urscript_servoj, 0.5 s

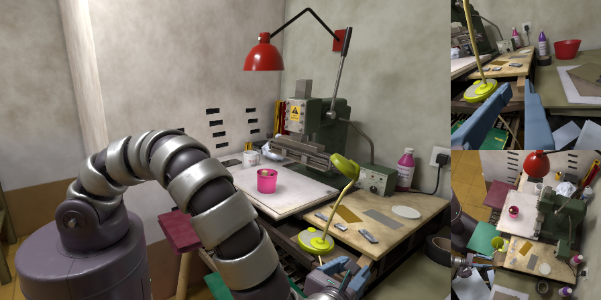R joints 17 24 27 19 68 24 29, 692 -200 86, 84 50 -20, 51 -86 0, 35. Torso joints 144. Camera 219 -642 594, 23 93 -30, 97 -24 -1
servoj([0.2939, 0.4156, 0.4759, 0.3311, 1.1893, 0.4139, 0.5070])
rq_move(179)
set_torso([0.144])

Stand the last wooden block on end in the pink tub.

servoj([0.2830, 0.4161, 0.4814, 0.3322, 1.2004, 0.4111, 0.4983])
